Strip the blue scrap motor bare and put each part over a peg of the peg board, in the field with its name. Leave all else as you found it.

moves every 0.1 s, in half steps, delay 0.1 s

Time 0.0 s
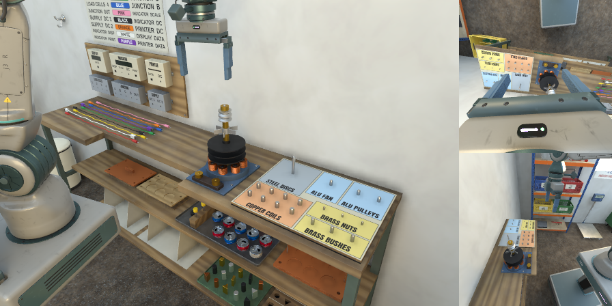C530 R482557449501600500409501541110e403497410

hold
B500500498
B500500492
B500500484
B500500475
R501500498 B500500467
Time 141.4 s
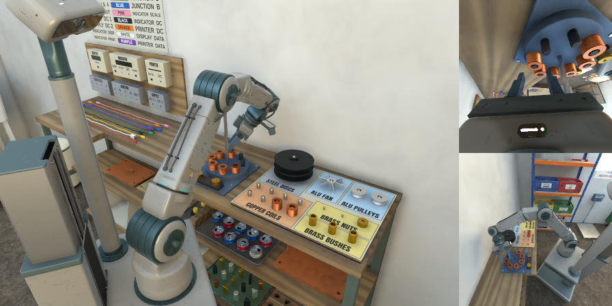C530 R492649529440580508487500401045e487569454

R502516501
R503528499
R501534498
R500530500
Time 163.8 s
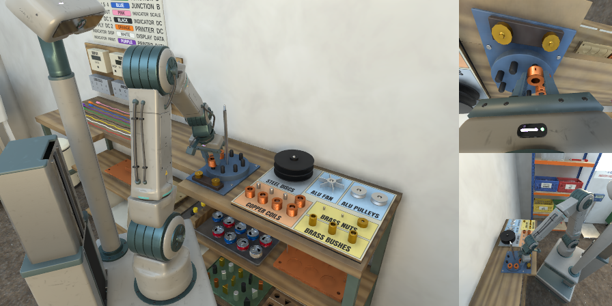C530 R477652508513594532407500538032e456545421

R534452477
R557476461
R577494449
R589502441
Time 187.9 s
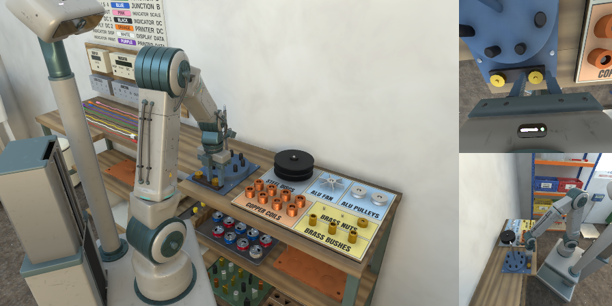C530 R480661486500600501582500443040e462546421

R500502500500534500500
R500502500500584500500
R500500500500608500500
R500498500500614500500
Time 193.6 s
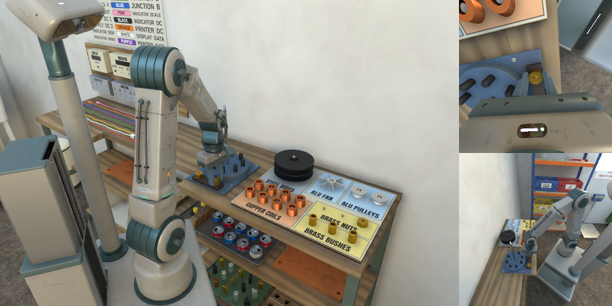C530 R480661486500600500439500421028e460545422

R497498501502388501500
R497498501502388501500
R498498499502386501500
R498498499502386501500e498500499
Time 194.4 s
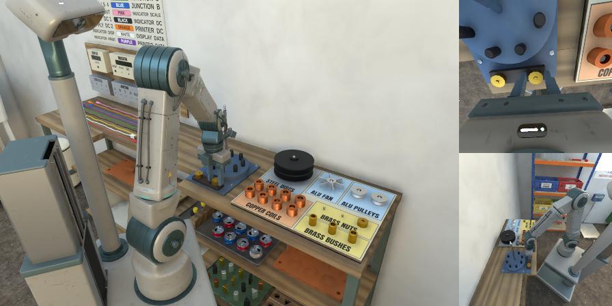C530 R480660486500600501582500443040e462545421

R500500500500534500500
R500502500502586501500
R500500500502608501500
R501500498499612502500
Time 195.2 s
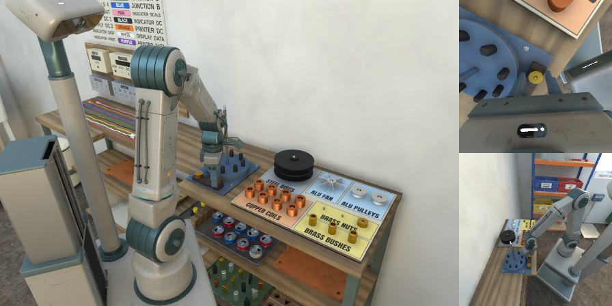C530 R480660486500600501479501402040e461545421

R500500500497614501500
R499500497499614502500
R500500500500612500500
R500498500500612500500
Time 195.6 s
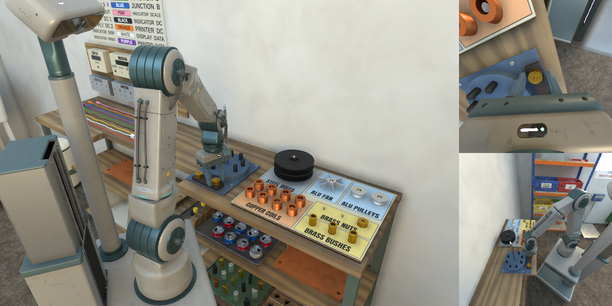C530 R480661486500600501413500450040e460545422

R500500500500614500500
R500500500500614500500
R500500500500612500500
R500500500499612502500
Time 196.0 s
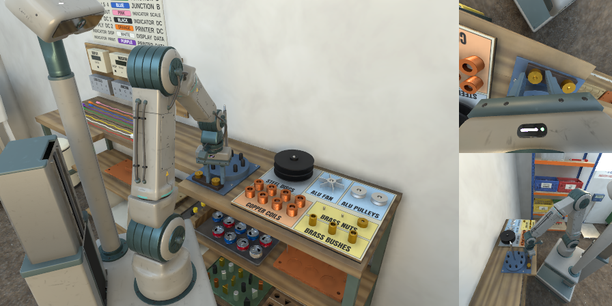C530 R480660486500600501405500531040e459545422

R501500498499612502500
R500500500500614500500
R500500500500614500500
R500500500500612500500
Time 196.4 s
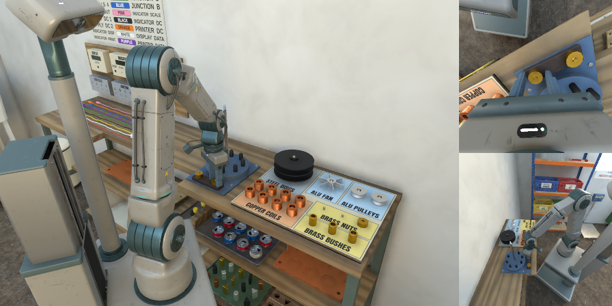C530 R480661486500600501459499591040e458545422

R500500500500612500500
R500498500500614500500
R500498500500614500500
R500500500500612500500
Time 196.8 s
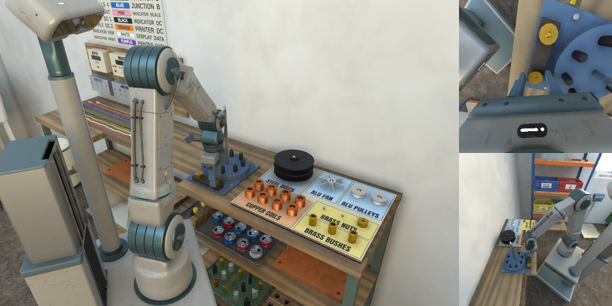C530 R480660486500600501540499592040e457545423

R500500500500612500500
R501500498500614500500e487500503
R500500500500614500500
R498500499500606500476
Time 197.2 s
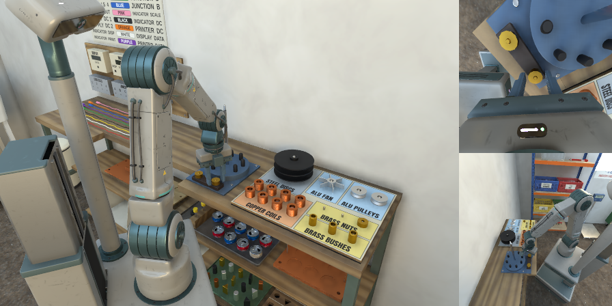C530 R480660486500600501595500532040e455545423

R500500500500572500500
R498500499500536500500
hold
R500500500500502500500
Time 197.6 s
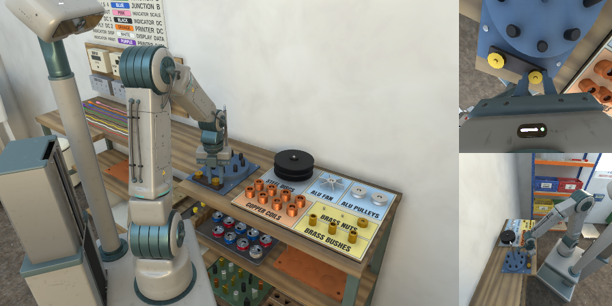C530 R480661486500600501599500487027e454545424

R500500500500500500500
hold
R500500500500492500500
R500500500500454500500
R500500500500412500500
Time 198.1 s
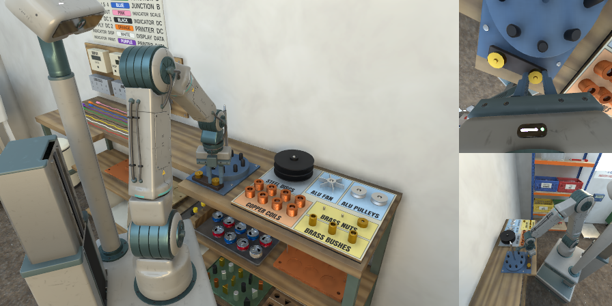C530 R480661486500600501600500492027e454545424

R500500500500392500500
R500500500500388500500
R500500500500386500500
R500500500500386500500
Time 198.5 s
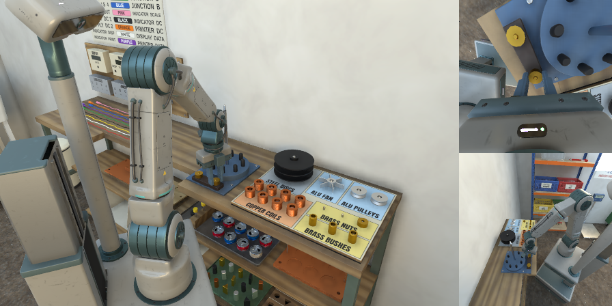C530 R480660486500600501568499573027e456545423

R500500500500388500500
R500500500500388500500
R500500500500386500500
R500500500500386500500
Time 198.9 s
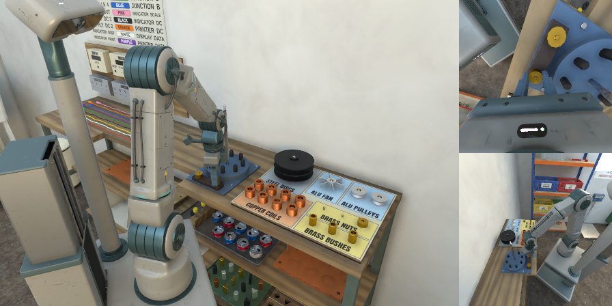C530 R480660486500600501503499600027e457545423

R498500499500388500500
R498500499500388500500
R498500499500388500500
R500500500500386500500
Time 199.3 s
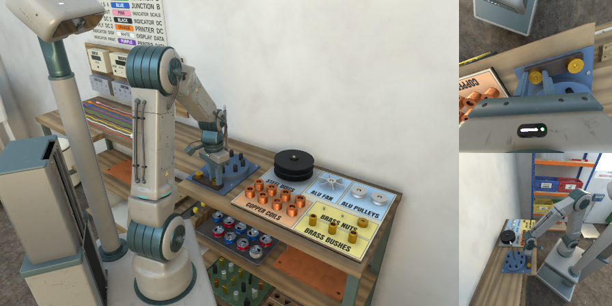C530 R480660486500600501428500569027e458545422

R500500500500386500500
R500500500500388500500
R500500500500388500500
R500500500500386500500e498500499
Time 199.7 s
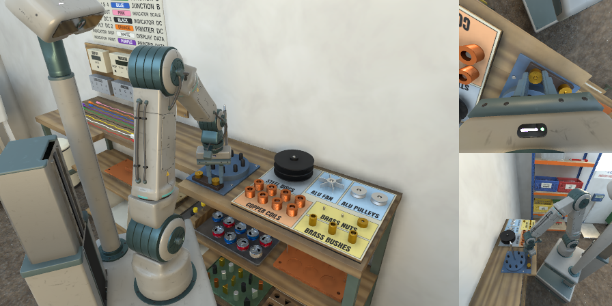C530 R480660486500600501400500493027e459545422

R500500500500386500500
R500500500500388500500
R500500500500388500500
R500498500500386500500
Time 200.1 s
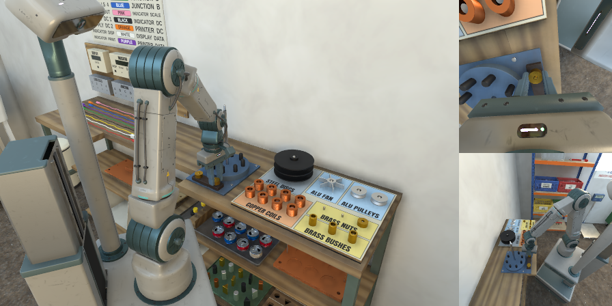C530 R480660486500600501438501422027e459545421

R500498500500386500500
R500498500500388500500
R500498500500388500500
R500498500500388500500
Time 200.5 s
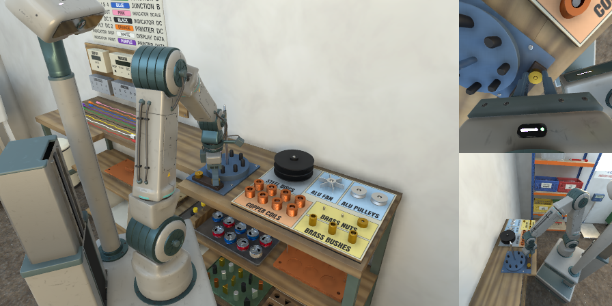C530 R480660486500600501516501401027e461545421

R500498500500386500500
R500498500500392500513
R500498500500426500500
R500500500500472500500
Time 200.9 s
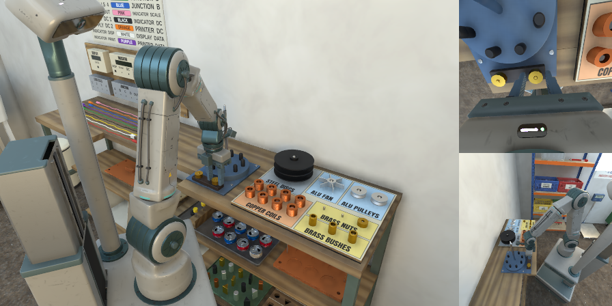C530 R480660486500600501582500442040e462545420

R498500499500534500500
R500500500500586500500
R500500500500608500500
R500500500500612500500
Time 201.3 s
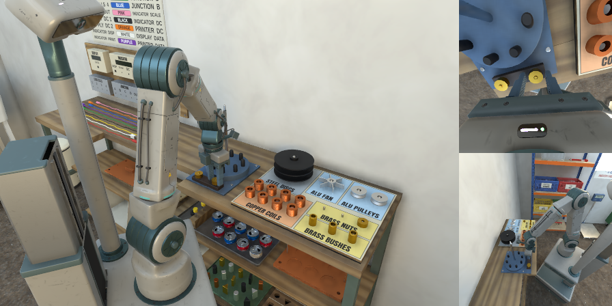C530 R480660486500600501558500418040e462545420

R500500500500614500500
R501500498500614500500
R500500500500614500500
R498500499500612500500
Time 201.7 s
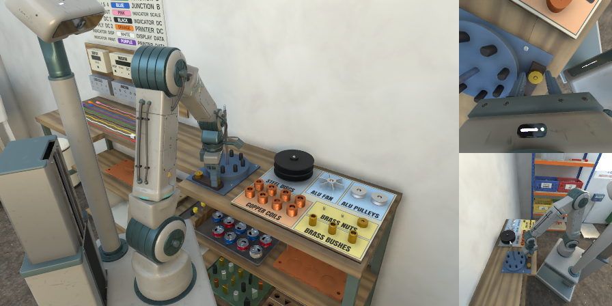C530 R480660486500600501478501402040e461545421

R500500500500612500500
R500500500500612500500
R500500500500614500500
R500500500500614500500
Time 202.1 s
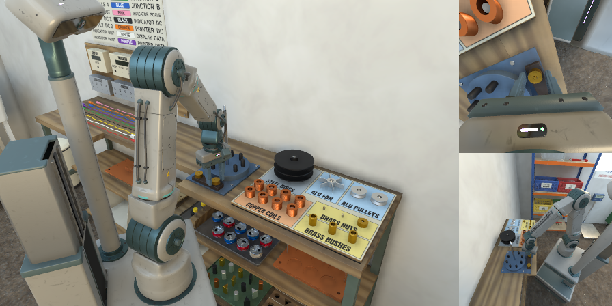C530 R480660486500600501413501451040e460545421

R500500500500612500500
R500500500500612500500e489498504
R501500498500614500500
R500500500500614500500
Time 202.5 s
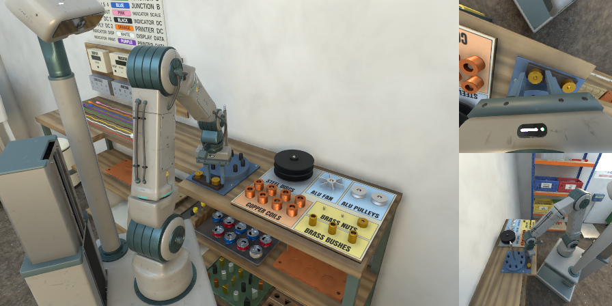C530 R480660486501600501405500531040e458545422

R500500500500612500500
R500500500502612501500
R500498500502614501500
R500498500500614500500
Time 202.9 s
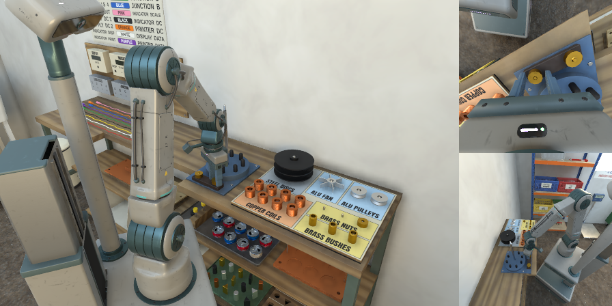C530 R480660486500600501460499592040e457545422

R500500500500612500500
R500502500500612500500
R501500498500612500500
R500500500500612500500
